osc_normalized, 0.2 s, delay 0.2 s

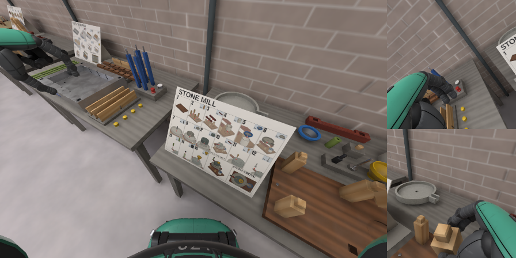R 204 -480 247, 31 49 -81, 94 -27 20, 30, tips 15 23 124, 24 67 125, 6 68 125, -10 43 56, -22 42 51. L 444 328 381, 23 -11 -97, -88 41 -26, 50, tips 15 -14 124, 24 -79 126, 6 -79 126, -10 -40 66, -21 -39 59. Base. Head 0 42. Camera 146 0 550, 64 0 -77, 0 -100 0

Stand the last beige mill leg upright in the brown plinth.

[-0.164, 0.009, -0.212, 0.147, 0.026, -0.115, 0.70, 0.006, 0.008, -0.006, -0.007, -0.004, -0.007, 0.000, 0.000, 0.000, 0.000, 0.000, 0.000, 0.000, 0.000, 0.000, 0.000, 0.000, 0.000, 0.000, 0.000, 0.000, -0.05, 0.000, 0.000, 0.000, 0.000, 0.000, 0.000, 0.000, 0.000, 0.000, 0.000, 0.000, 0.000, 0.000, 0.000, 0.000, 0.000, 0.000, 0.000, 0.000, 0.000]
